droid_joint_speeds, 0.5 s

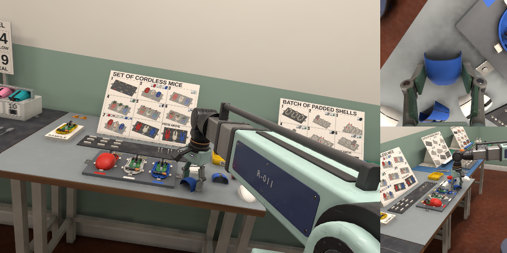R joints 72 84 66 65 0 -84 -118, 232 -559 813, 0 0 -100, 71 -70 0, 55. Torso joints 613. Camera 290 207 1275, -2 -94 -33, -99 -3 16

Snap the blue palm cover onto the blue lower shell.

[-0.03, 0.15, 0.002, 0.002, 0.00, -0.15, 0.39, 0.51, 0.000]
